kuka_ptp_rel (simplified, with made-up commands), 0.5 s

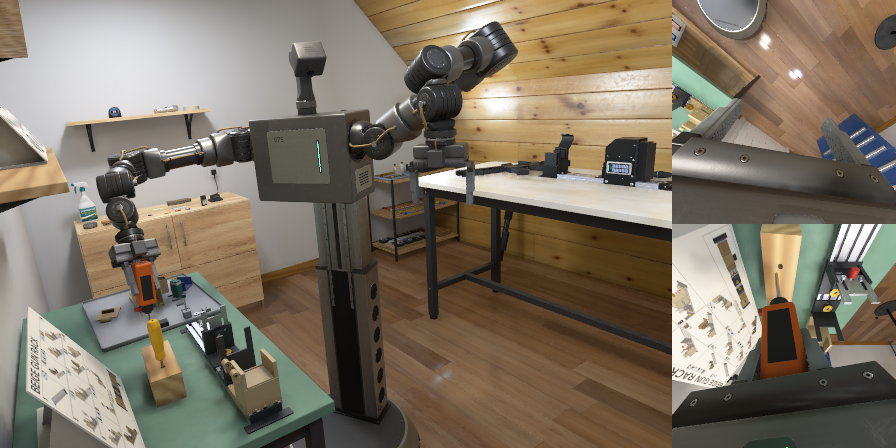R joints 86 37 -92 88 -55 3 68, 634 -173 1100, 25 46 -85, -94 31 -11, 43. L joints -4 123 9 120 -75 30 128, 354 514 1281, 0 0 -100, 0 100 0, 110. Torso joints 900. Base. Camera 1353 801 1527, -84 -47 -27, -47 88 -9

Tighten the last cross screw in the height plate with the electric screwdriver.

R: PTP_REL {A1 0.27, A2 9.55, A3 -3.78, A4 13.61, A5 9.80, A6 -3.09, A7 -34.67}
R: GRIP(33.5)
L: PTP_REL {A1 -0.07, A2 0.19, A3 0.02, A4 -0.47, A5 -0.09, A6 0.31, A7 -0.41}
SET_torso({t1 -2.4})
